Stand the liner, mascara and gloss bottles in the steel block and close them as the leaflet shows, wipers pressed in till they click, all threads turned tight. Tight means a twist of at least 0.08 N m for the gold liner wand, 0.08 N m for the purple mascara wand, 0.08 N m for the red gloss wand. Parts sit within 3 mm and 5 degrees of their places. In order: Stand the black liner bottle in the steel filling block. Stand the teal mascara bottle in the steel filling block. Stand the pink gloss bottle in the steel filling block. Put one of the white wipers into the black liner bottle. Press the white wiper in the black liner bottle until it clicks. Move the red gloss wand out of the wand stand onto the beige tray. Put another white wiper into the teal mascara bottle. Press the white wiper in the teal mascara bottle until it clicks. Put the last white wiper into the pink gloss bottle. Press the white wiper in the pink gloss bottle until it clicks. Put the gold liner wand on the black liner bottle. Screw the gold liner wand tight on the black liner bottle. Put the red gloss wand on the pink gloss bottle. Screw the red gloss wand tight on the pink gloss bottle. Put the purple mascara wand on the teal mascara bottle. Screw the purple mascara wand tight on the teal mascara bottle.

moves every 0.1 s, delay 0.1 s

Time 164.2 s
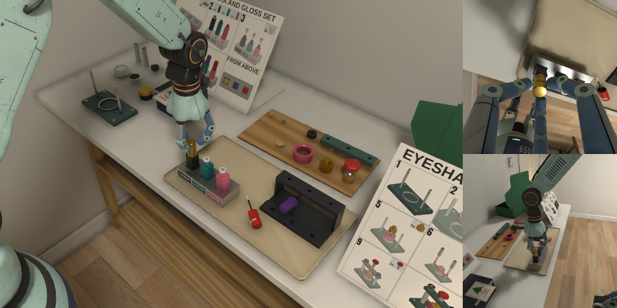C543 R476659436500600500562500422029t500477646i520509646m482512646e440537386

R500496500
R501493499i500502500
R509489490503503501500i500501500
R520486478507506502500i500501500
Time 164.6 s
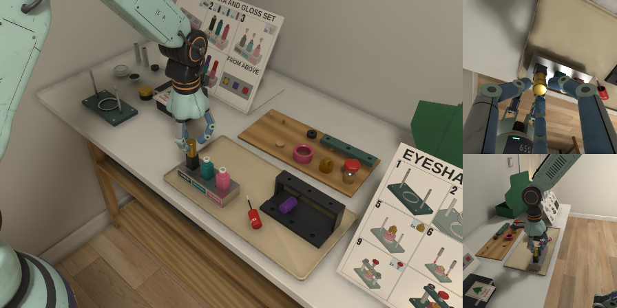C543 R477657435499600501562501421032t500476646i521511646m480513646e440535383

R531489465511509503500i500500501
R538495456513512504500
R540500452514513505500
R541502450514513505500
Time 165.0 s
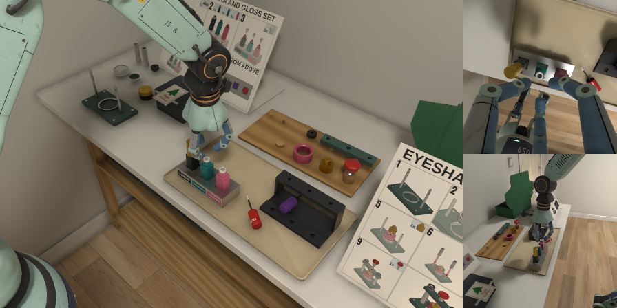C543 R490654420496598518549518415032t500476646i521512647m480513646e446531370

R541507451514513506500
R540514453514513507500
R535523458513511507500
R531532463512510507500
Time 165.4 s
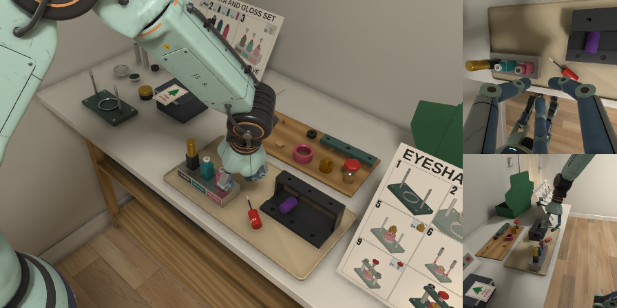C543 R508658400492591540529541413032t500476646i521512647m480513646e460538359

R523530473509508506500
R514524482506506504500
R506513492
hold
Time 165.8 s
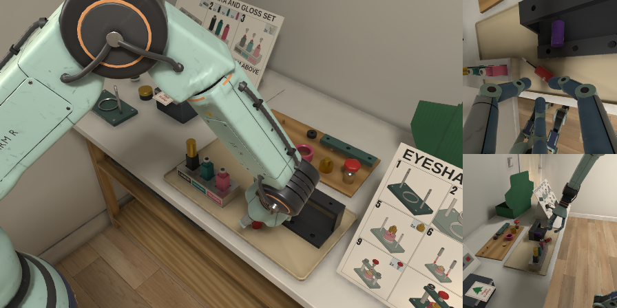C543 R516669390489585552516553417032t500476646i521512647m480513646e472547354

hold
R500500500500500500500
R500500500
R500502501t500498500i502502500m497501500
